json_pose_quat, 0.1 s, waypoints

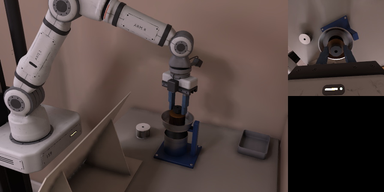R 617 120 1024, 1 0 -100, 94 -35 0, 42. Base. Camera 846 -726 1499, -35 83 -44, 92 39 1
{"arm": {"position": [0.617, 0.120, 1.024], "rotation": [0.001, 0.821, 0.571, 0.002], "gripper": 0.042}, "base": [0.000, 0.000, 0.000]}

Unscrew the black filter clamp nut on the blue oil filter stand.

{"arm": {"position": [0.617, 0.120, 1.025], "rotation": [0.001, 0.889, 0.458, 0.003]}, "base": [0.000, 0.000, 0.001]}
